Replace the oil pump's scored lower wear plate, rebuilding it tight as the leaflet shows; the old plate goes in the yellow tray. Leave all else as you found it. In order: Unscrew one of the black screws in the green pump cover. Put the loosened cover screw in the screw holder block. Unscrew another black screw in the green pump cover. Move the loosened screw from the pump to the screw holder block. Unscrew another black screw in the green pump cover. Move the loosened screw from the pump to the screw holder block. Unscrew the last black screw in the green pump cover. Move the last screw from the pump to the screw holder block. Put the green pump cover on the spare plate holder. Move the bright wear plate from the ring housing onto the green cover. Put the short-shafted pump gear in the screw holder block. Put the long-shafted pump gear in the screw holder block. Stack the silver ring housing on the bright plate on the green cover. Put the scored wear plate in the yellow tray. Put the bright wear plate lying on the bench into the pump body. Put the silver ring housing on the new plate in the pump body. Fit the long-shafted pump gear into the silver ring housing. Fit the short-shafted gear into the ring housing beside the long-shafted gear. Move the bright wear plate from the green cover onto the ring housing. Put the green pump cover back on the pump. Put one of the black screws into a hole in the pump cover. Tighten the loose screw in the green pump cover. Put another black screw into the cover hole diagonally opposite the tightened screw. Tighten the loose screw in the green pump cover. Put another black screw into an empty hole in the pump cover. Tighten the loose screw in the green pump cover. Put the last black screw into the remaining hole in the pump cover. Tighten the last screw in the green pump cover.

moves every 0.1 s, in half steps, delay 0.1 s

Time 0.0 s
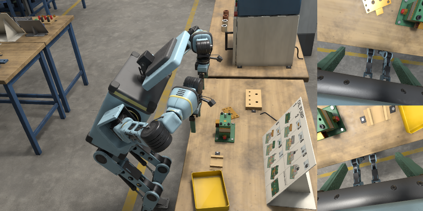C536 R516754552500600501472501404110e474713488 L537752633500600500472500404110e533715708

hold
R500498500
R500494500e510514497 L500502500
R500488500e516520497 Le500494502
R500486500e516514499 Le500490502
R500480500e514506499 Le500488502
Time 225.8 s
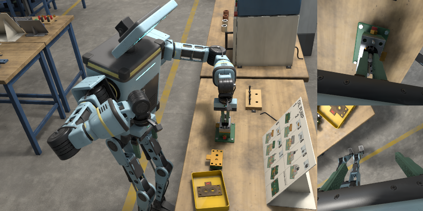C536 R464724488500600501448501415110e393695471 L557779580500600499402500522011e557724657

L500520500
L500514500
hold
hold
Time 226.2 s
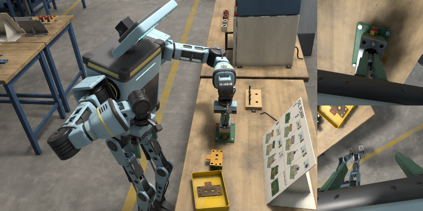C536 R464724488500600501448501415110e393695471 L557783580500600499402500522011e556726657

L500500500500500500540
L500496500500500500540
L500478500500500500540
L500460500500500500540
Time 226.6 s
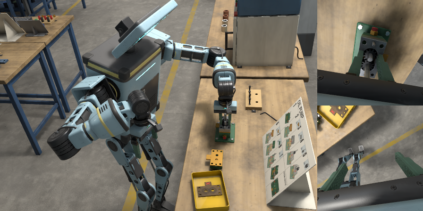C536 R464724488500600501448501415110e393695471 L556782580500600499402500522038e557726657

L500450500500500500540
L498448496500500500535e506470496
L488446475
L475456449
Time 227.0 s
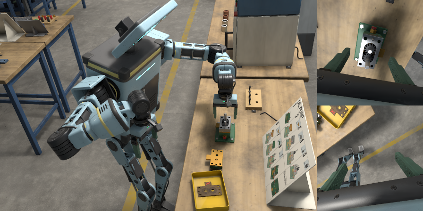C536 R464724488500600501448501415110e393695471 L556770578500600499402501522095e558719655

L465488426
L460518410
L456536407
L456540409500500500500
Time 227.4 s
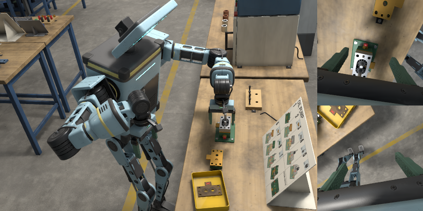C536 R464725488500600501448501415110e393695471 L549770562500600499402500522095e556720641

L458542408e460512408
L458542408e454510411
L461542416e451514419
L468546428e452518431
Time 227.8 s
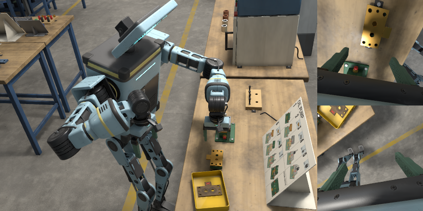C536 R464724488500600501448501415110e393695471 L538781540499600500402499522095e544724616

L481542451
L488536475
L498522492
hold
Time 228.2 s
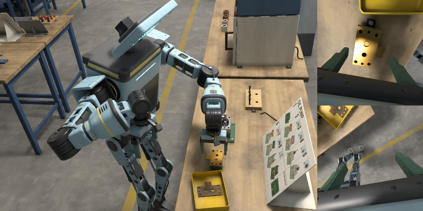C536 R464724488500600501448501415110e393695471 L535788533500600500402500522095e539727609

L500500500
hold
hold
hold
L502516500
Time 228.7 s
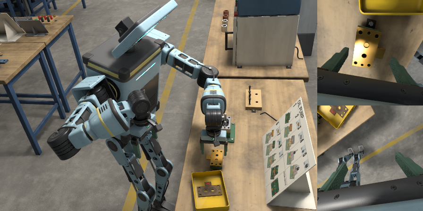C536 R464724488500600501448501415110e393695471 L535788532500600499402500522095e539727609

L504530498
L502532498
L502524500
L500514500
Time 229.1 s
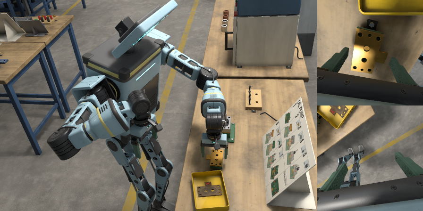C536 R464724488500600501448501415110e393695471 L536794532500600500402500522095e537730609

hold
L500500500
hold
L500500500500500500460
L500500500500500500460
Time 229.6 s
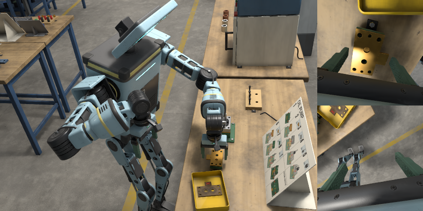C536 R464724488500600501448501415110e393695471 L536795532500600500402500522089e537730609

L500500500500500500460
L500500500500500500460
L500500500500500500490
L500500500500500500490
L500500500500500500490
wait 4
L502476504
L505452514
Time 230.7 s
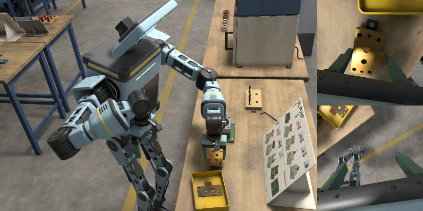C536 R464724488500600501448501415110e393695471 L536795532500600500402500522078e537730609

L514438539
L524436567e552472563
L533440584e557472579
L536444590e551474583
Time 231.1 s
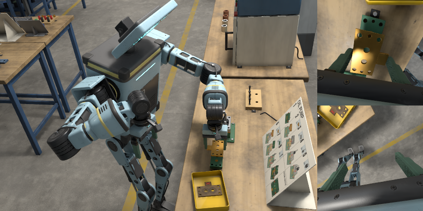C536 R464724487500600501448501415110e393695471 L539783540500600499402500522078e545726617

L534450592e543478586
L534448590502500500500
L534454594
L536460594
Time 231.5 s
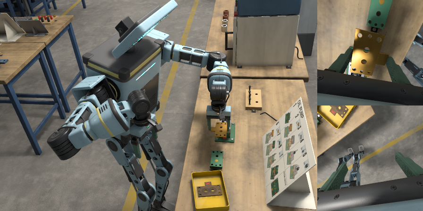C536 R464724488500600501448501415110e393695471 L546771560500600499402501522078e554721637

L536476592
L531494582
L520514557
L512524531
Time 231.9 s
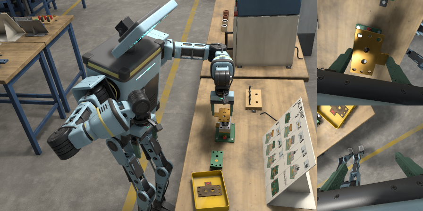C536 R464724488500600501448501415110e393695471 L553766580500600500402500522078e558719656

L505518512
hold
hold
hold
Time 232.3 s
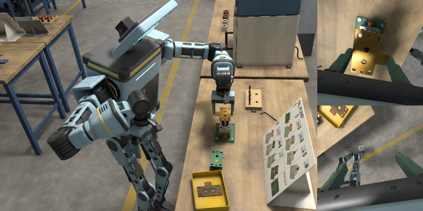C536 R464724488500600501448501415110e393695471 L554770584500600500402500522078e558720660

L502502500
L502508500
L500518500
L500524500e500506502
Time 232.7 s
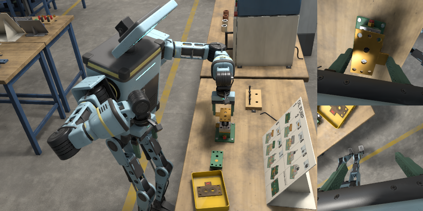C536 R464724488500600501448501415110e393695471 L555772584500600500402500522078e558721660

L500528502e500506502
L500528500
L500530500
L500530500
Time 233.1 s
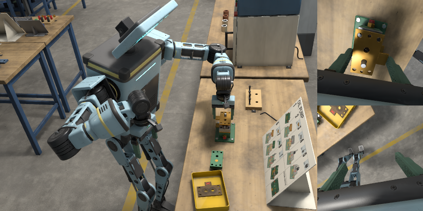C536 R464724488500600501448501415110e393695471 L555779584500600500402500522078e557724661

L500524500
L500520500
hold
L500502500
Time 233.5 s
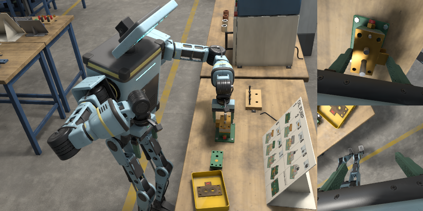C536 R464724488500600501448501415110e393695471 L555783584500600500402500522078e557726661

hold
hold
L500500500500500500513
L500496500
L500480500
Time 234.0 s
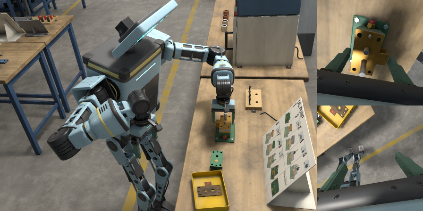C536 R464724488500600501448501415110e393695471 L555783584500600500402500522091e557726661

L500464500
L500454500
L498450498
L495446486
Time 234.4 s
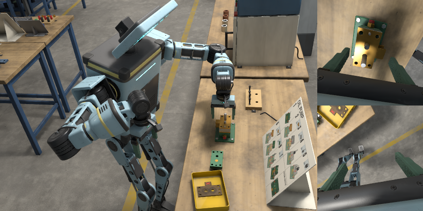C536 R464724488500600501448501415110e393695471 L555775584500600500402500522091e557723661

L490448469
L480470439
L471500416e491494414
L470522408
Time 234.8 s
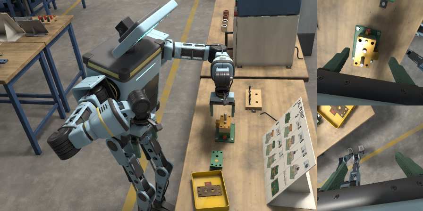C536 R464724488500600501448501415110e393695471 L551767572500600500402500522091e557719647

L470532408
L469540412
L471542412
L473542412
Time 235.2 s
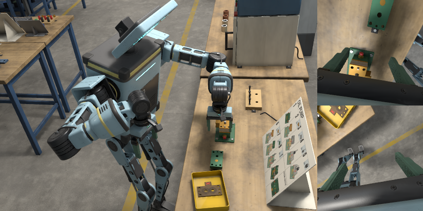C536 R464724488500600501448501415110e393695471 L545774554500600501402500522091e553721632

L473542414
L475544421
L478544435
L485540459
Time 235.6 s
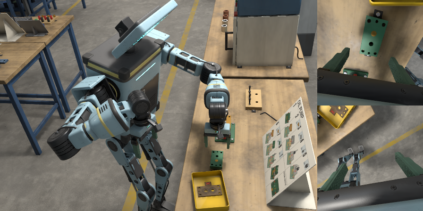C536 R464724488500600501448501415110e393695471 L539783536500600501402499522091e543725614

L495534478e483508479
L500520492e494502492
hold
hold
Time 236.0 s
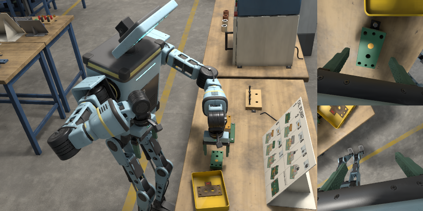C536 R464724488500600501448501415110e393696471 L538789532500600500402500522091e538727608

hold
L502522498500500500482
L504542498
L502544498
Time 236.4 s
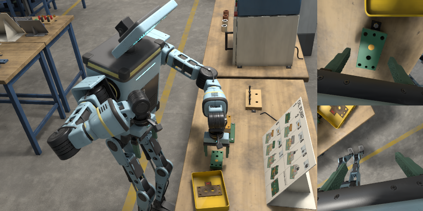C536 R464724488500600501448501415110e393695471 L538792532500600500402500522080e537728608

L500532498498500500500
L500518500
hold
L500500500
